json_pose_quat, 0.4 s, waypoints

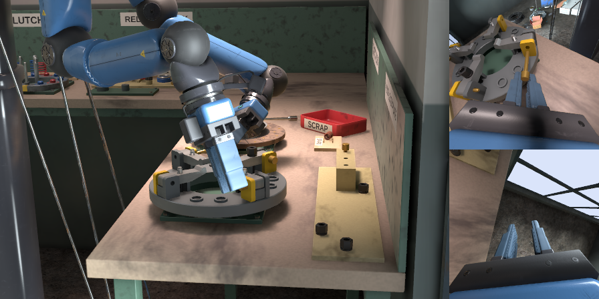R 336 -521 158, 27 -32 -91, 22 -90 39, 30. L 369 -34 76, -59 -62 -53, -46 79 -41, 14. Base. Camera 228 -1557 511, 9 96 -28, 99 -10 -2
{"right": {"position": [0.336, -0.521, 0.158], "rotation": [0.184, 0.967, 0.133, 0.115], "gripper": 0.030}, "left": {"position": [0.369, -0.034, 0.076], "rotation": [0.386, 0.136, -0.863, 0.296], "gripper": 0.014}, "base": [0.000, 0.000, 0.000]}

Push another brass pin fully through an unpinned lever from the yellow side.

{"left": {"position": [0.364, -0.039, 0.076], "rotation": [0.394, 0.136, -0.858, 0.299], "gripper": 0.000}, "base": [0.000, 0.000, 0.001]}
